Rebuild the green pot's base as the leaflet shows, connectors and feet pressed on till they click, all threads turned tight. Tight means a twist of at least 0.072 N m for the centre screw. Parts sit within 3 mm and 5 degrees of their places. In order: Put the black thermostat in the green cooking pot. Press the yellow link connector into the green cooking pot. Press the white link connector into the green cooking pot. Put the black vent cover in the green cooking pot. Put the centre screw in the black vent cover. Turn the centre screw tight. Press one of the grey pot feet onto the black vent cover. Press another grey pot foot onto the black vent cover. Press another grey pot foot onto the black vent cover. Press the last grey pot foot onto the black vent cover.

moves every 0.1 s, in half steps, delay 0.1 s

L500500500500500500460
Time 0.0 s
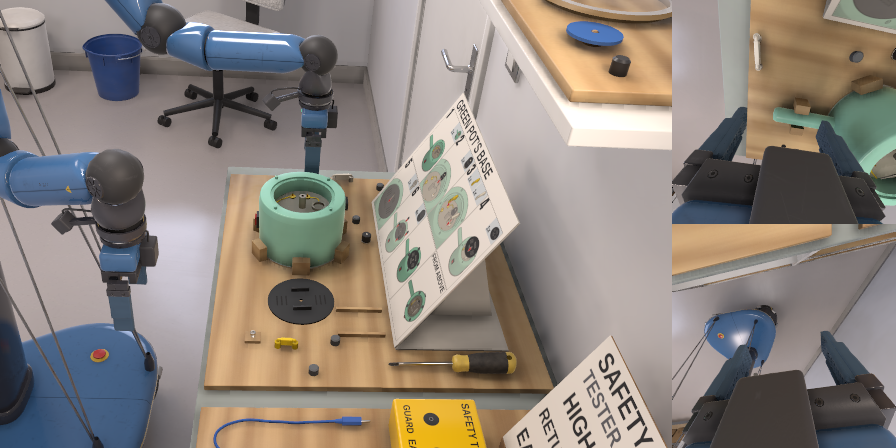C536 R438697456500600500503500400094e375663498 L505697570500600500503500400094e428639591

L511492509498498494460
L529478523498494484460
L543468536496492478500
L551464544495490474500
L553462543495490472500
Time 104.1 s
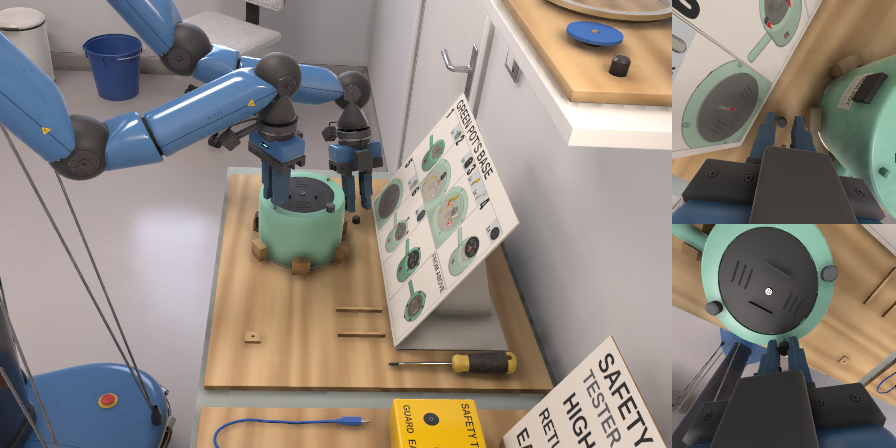C536 R490683514500600500568500427015e418643483 L529708545513594468408500461024e443639567

hold
R499506498
R499512498502500499500
R499516498
R499516498
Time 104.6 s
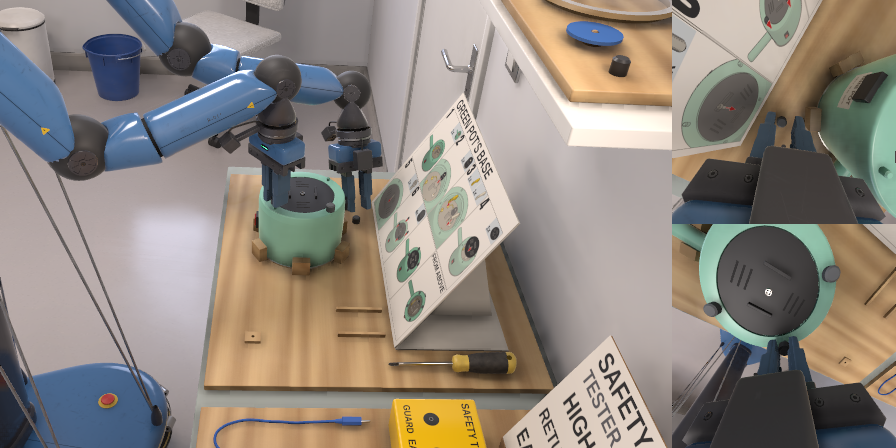C536 R490685513501600501568500427015e417644482 L529708545513594468408500461024e443639567

R500510500
hold
hold
R498510501
R498520501
R497522499
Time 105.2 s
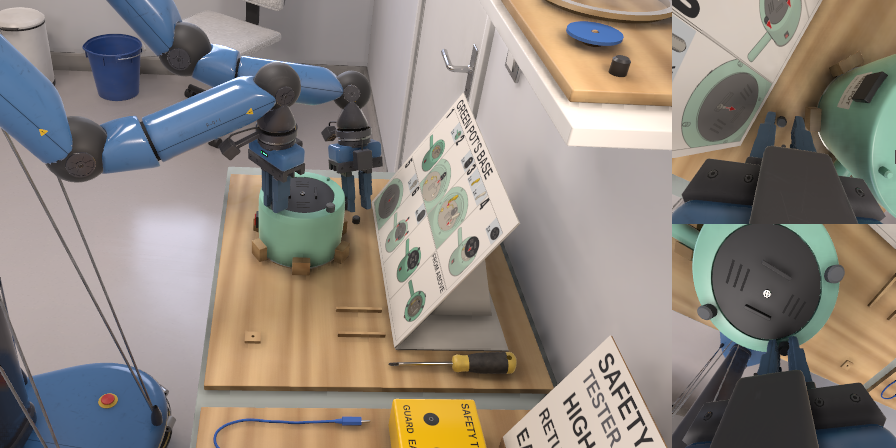C536 R490687513501600501568500426015e417644482 L529708545513594468408500461024e443639567

R499518498
R499508498
R499496498
R497494499
hold
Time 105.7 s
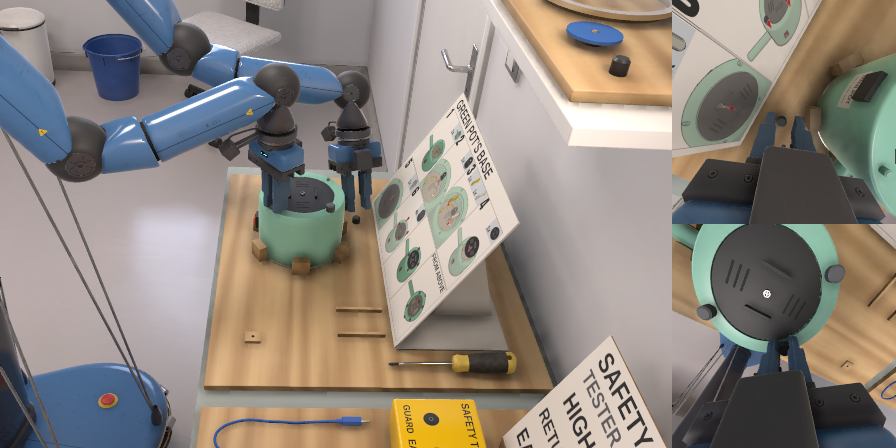C536 R490687513500600501568500427015e417644482 L530708545513594468408500461024e443639567

R498494501
hold
hold
hold
L500518500
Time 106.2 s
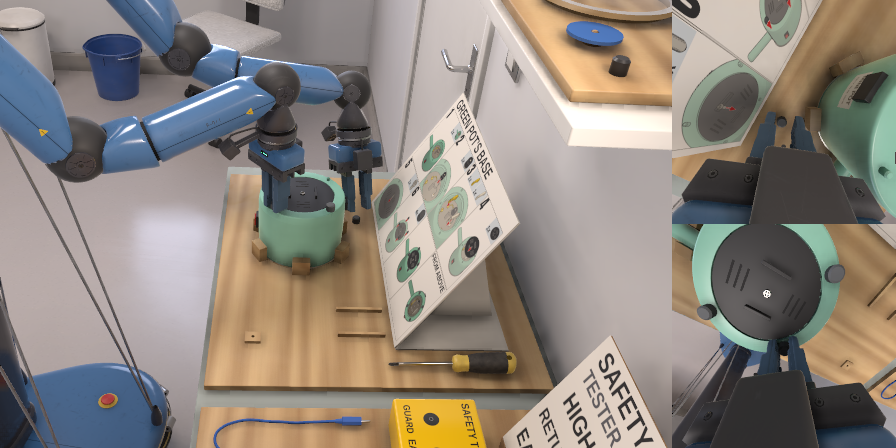C536 R490687514501600501568500426015e417644482 L529708545513594468408500461024e443639567

L501536502
R497496499 L501534502
L500520500
hold
L497502499
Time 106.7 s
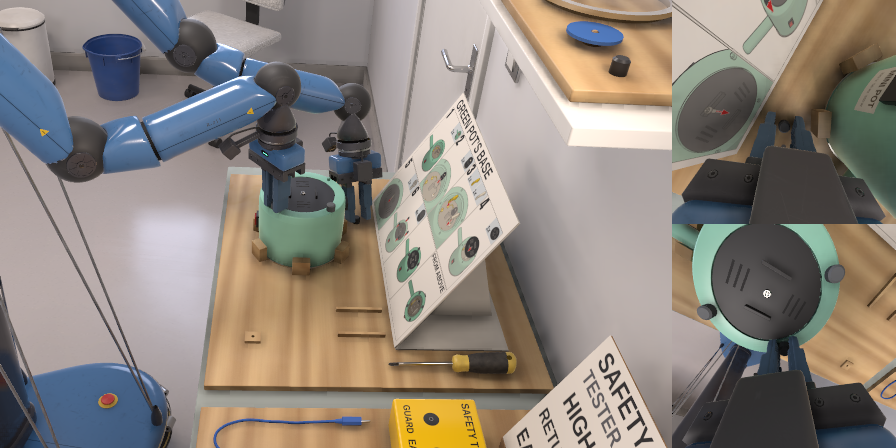C536 R490687514501600501568500427015e417644482 L530715545513594468408500461024e445637567

R497496499500500500510 L498500501502500499476
R497496499500500500509
hold
hold
hold
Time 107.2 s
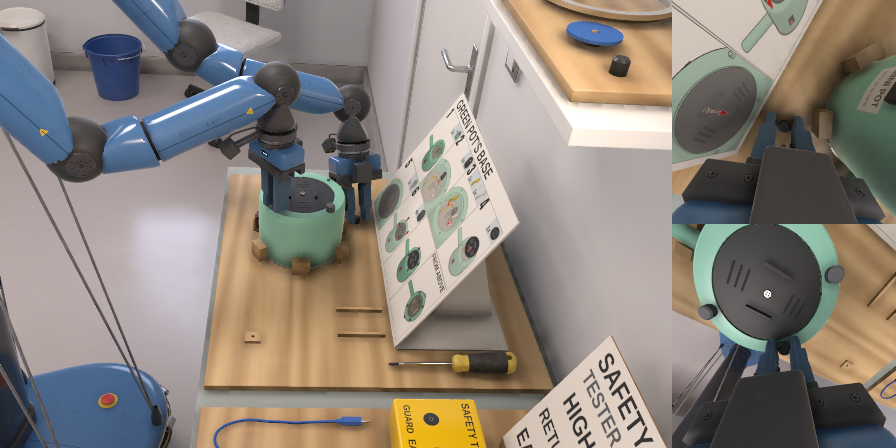C536 R490687513501600501568500427025e417644482 L530715545513594469408500461015e445637567

hold
R500498500 L500498500
R500482500 L500484500
R501464497500500500526 L500468500
R509458481503504497500 L501448502500490500500
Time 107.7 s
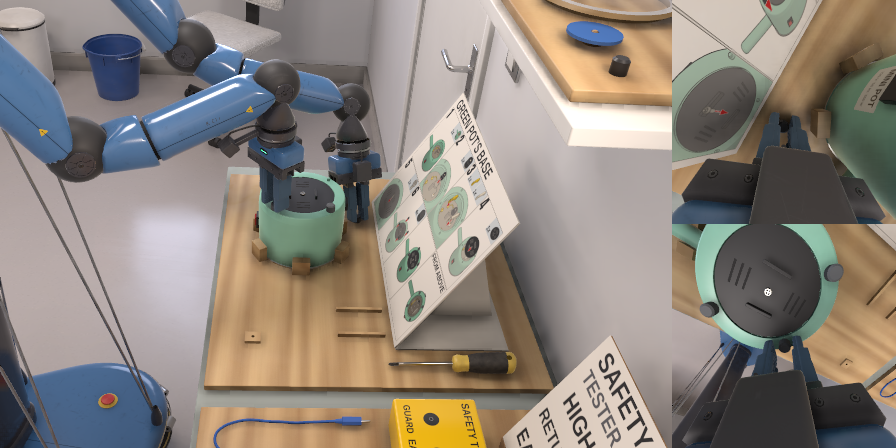C536 R490684513501600501568500427024e418644482 L530713545514594469408500461015e444638567

R517464461506508493500 L501434506500478500500
R520484447503512497500 L495422503498470501500
R520506442498514501500 L489412496498466501500
R514518454497512503500 L476412487496466502500
R507520472496508506500 L462418480496466502500
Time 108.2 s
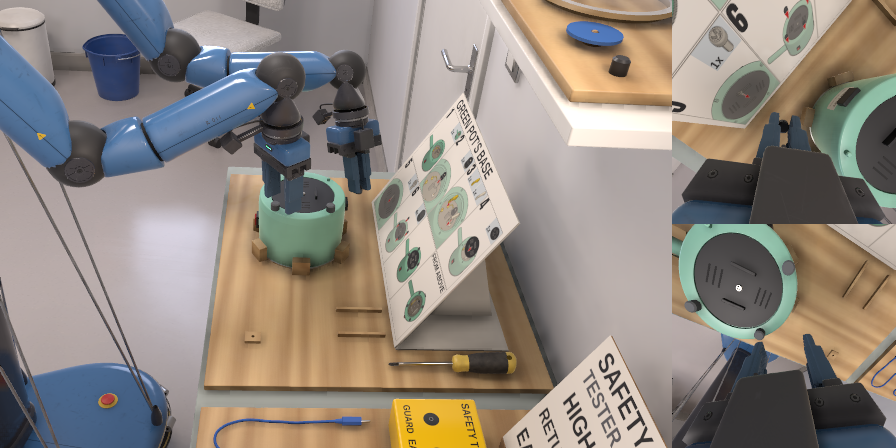C536 R494680502503600502561500420050e419644477 L528692546521594472420500440015e435644567

R503512488 L451436474498468501500
L445458471501472502500
L450482472503478501500
L464500479503486501500
L482510489
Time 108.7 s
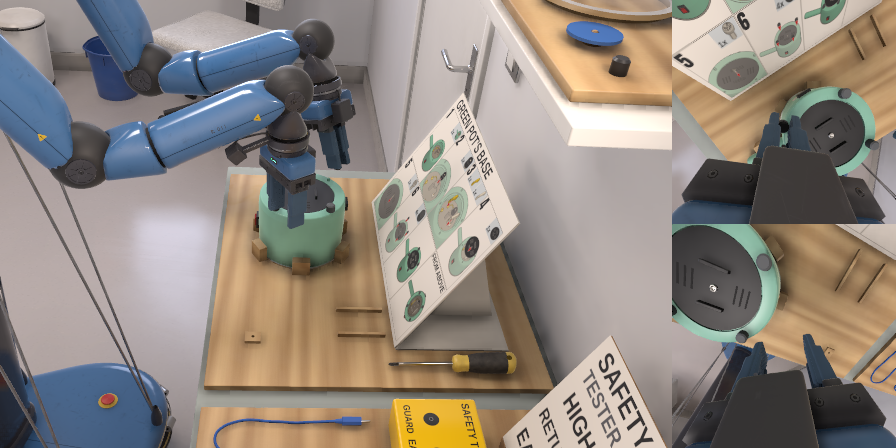C536 R495682499501600501559500419050e420644477 L515680539527594479438500421015e424650564

L496512495500498500500
L502512499
L501508502
hold
hold
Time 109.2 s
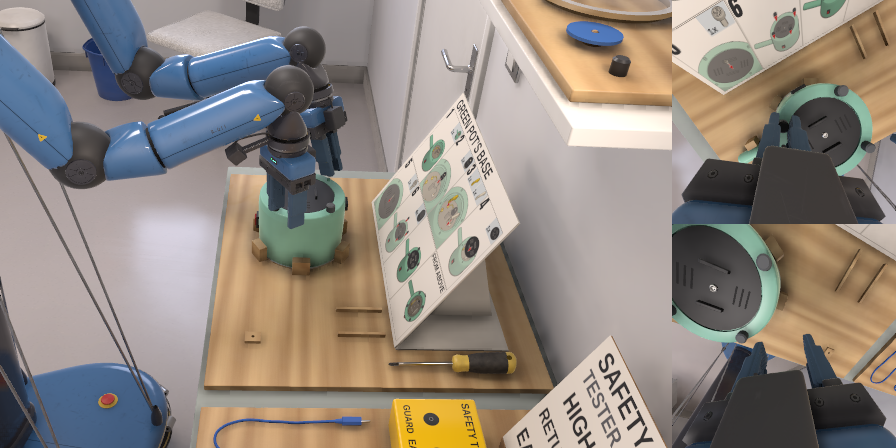C536 R495682499501600501559500419050e420644477 L514683538527594479439500420015e423650564

hold
hold
L500506500
L499512503499500498500
L499516503
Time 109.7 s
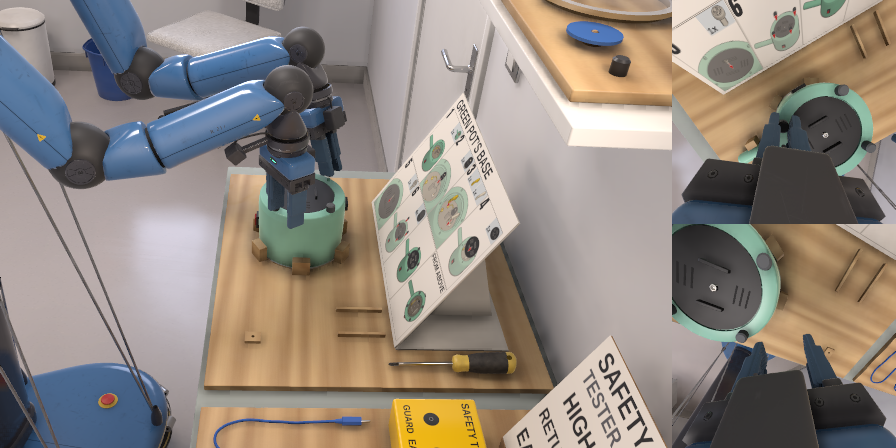C536 R495682499501600501559500419050e420644477 L514684538528594479439500420015e422651564

L498514501
L500508500
hold
hold
L501512497
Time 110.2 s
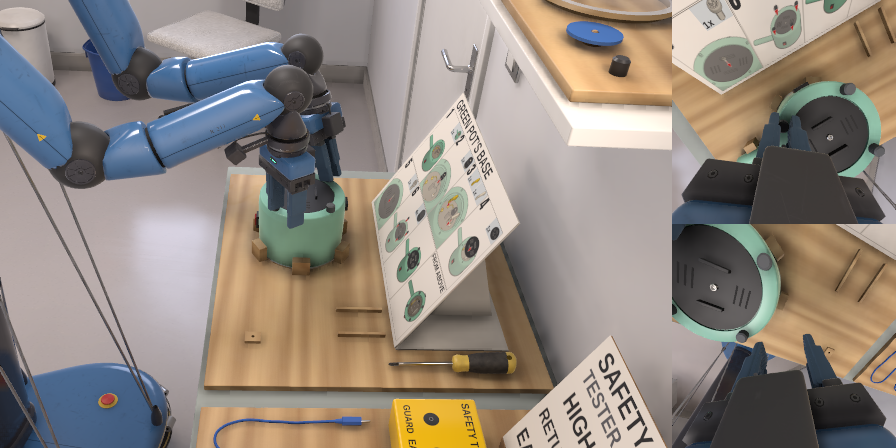C536 R495682499501600501559500419050e420644477 L514686539528594479439501420015e421651564

L501520497
L501522497
L502520499
L500508500
L498498501
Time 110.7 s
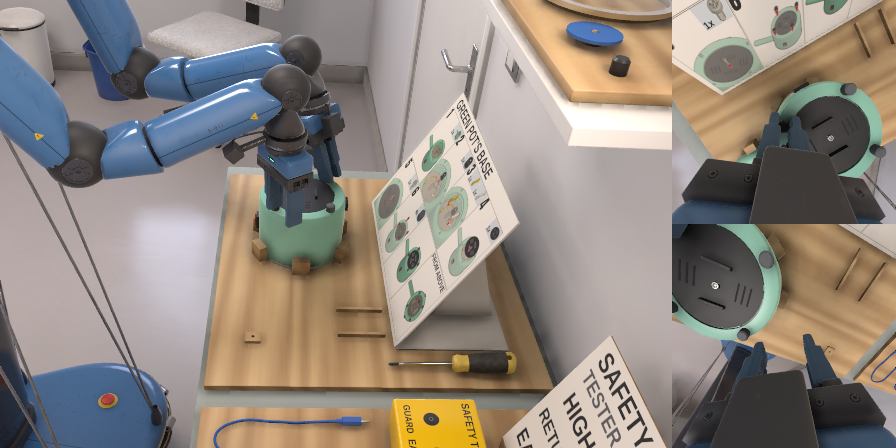C536 R495682499501600501559500419050e420644477 L514686539529593479440501420015e421651564

L498496501
hold
L497494499
hold
hold
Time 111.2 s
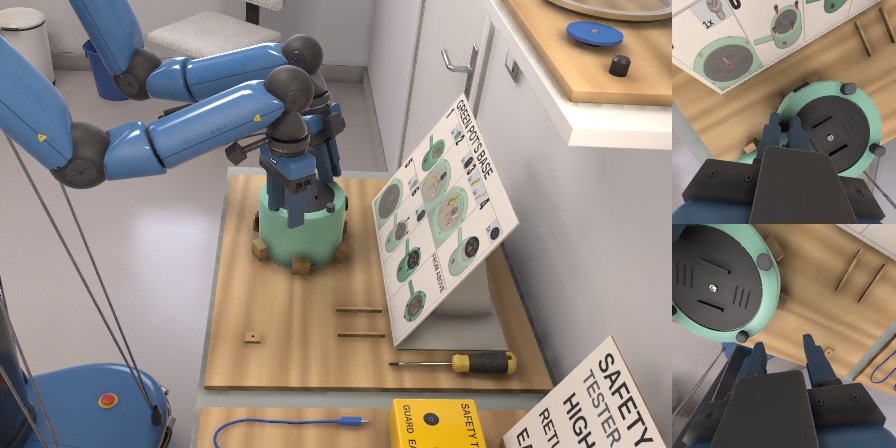C536 R495682499501600501559500419050e420644477 L514686539528594479440501420015e421651564

hold
L500498500498500501510
hold
hold
hold
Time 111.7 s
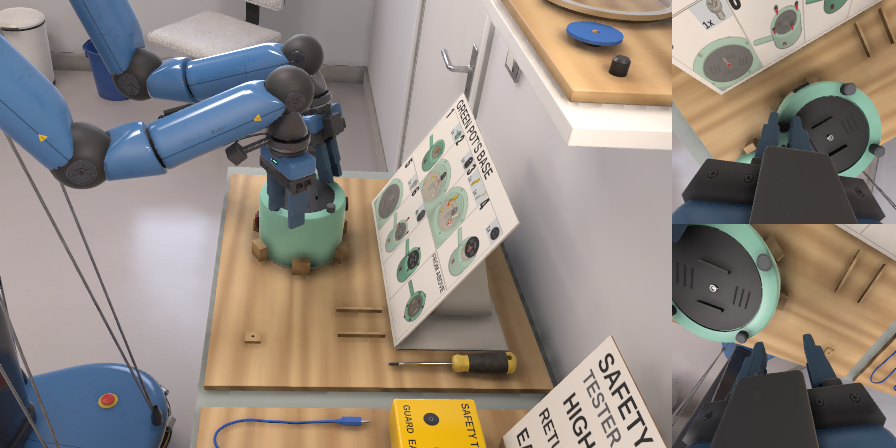C536 R495682499501600501559500419050e420644477 L514686539528594479439500420025e421651564

L498496501
L500482500
L500462500500500500535
L500442500
L500428500
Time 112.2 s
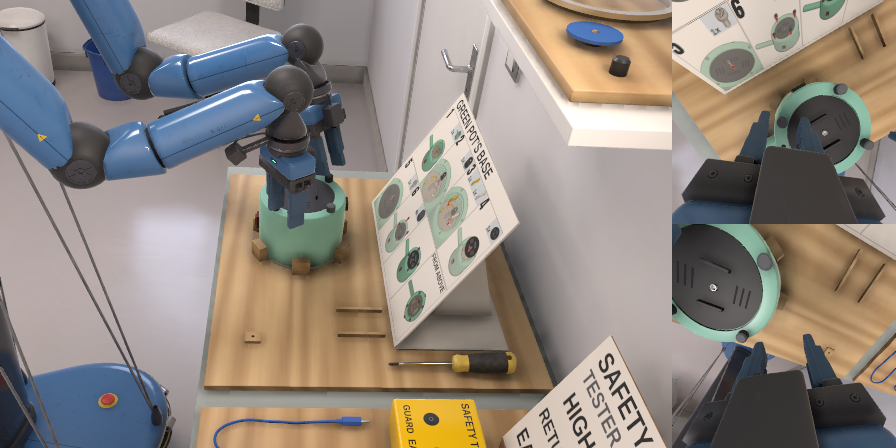C536 R495682499501600501559500419050e420644477 L514676539528593479440500420059e423650564

L499424498
L499428498
L500446500
L500466500
L500484500
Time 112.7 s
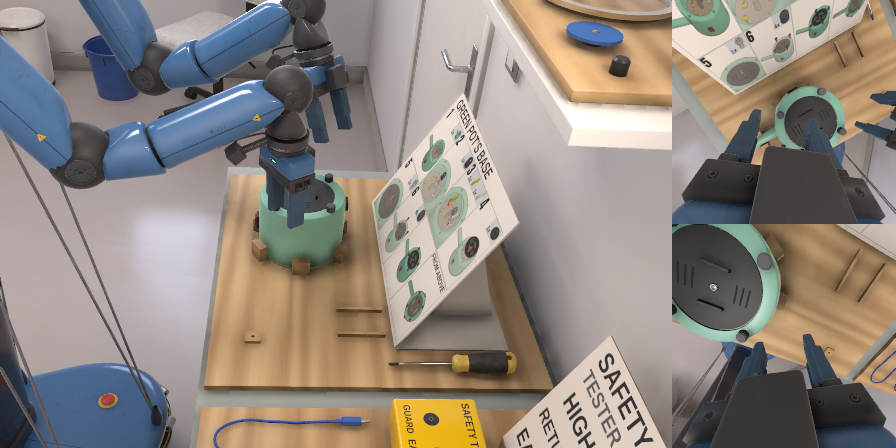C536 R495682499501600501559500419050e420644477 L514662538528594479440500420060e429647563

hold
hold
hold
R491490476502506490510
R485480449503512483500
R480476437504512480500
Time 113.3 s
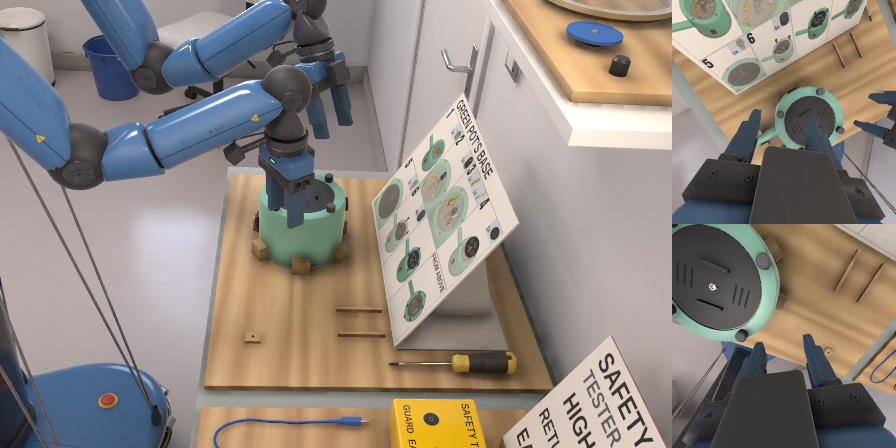C536 R494680496506600501556498417050e415647474 L514661539528594479439500420060e430647563

R480476437506512480500 L497498499
R484482452505510482500
R491488471502506490500
R498494486500504496500
R500498496
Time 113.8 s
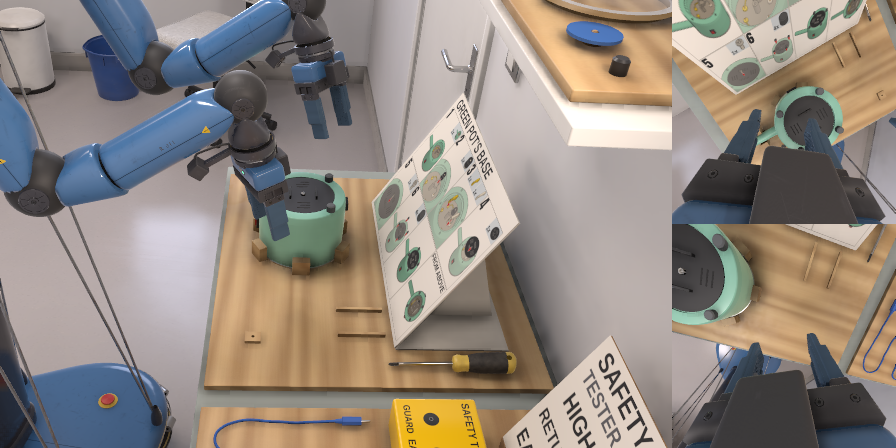C536 R490675483521598504548494412060e406652469 L514661538528594479439500420060e430647563

hold
hold
hold
hold
hold
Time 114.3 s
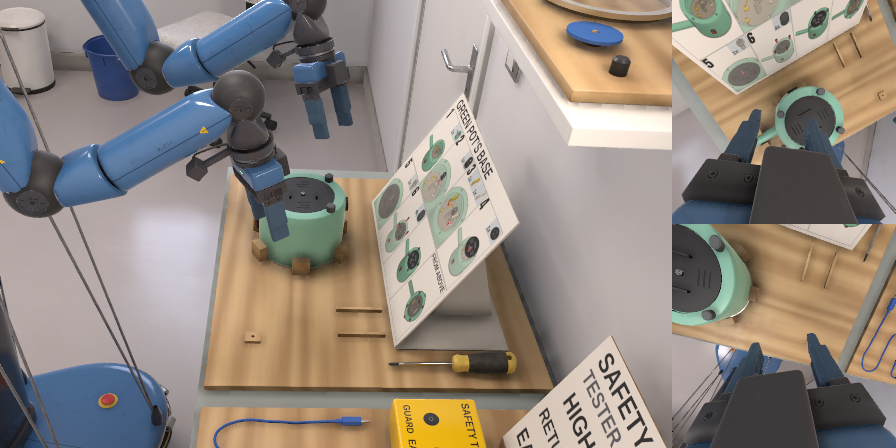C536 R490675483521598504548493412060e406652469 L514661538528594479440500420060e430647563

hold
hold
hold
hold
hold
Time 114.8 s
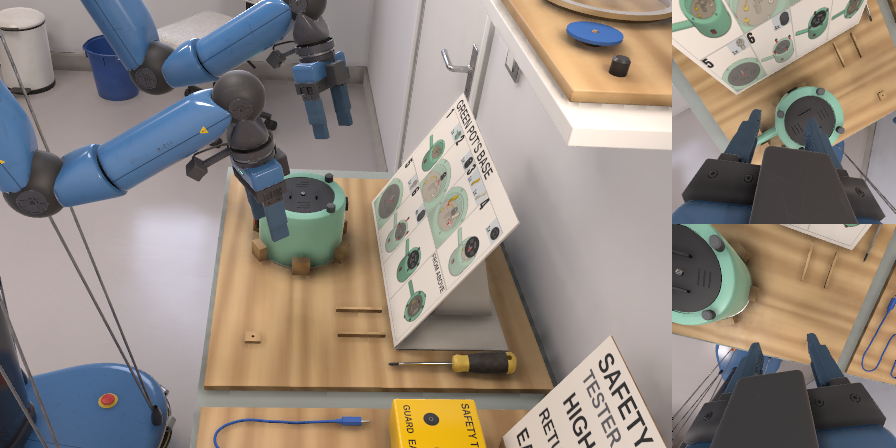C536 R490675483520598504548493412060e406652469 L514661539528594479440500420060e430647563

hold
hold
hold
hold
hold
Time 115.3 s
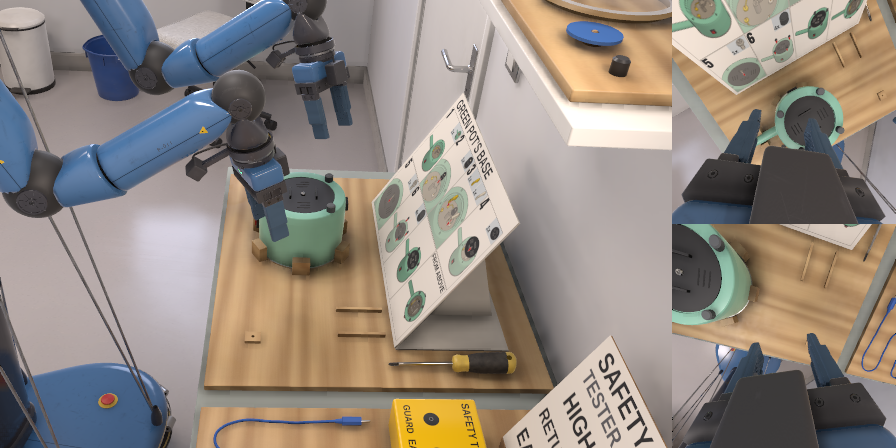C536 R490675483520598504548493412060e406652469 L514661538528594479440500420060e430647563

done
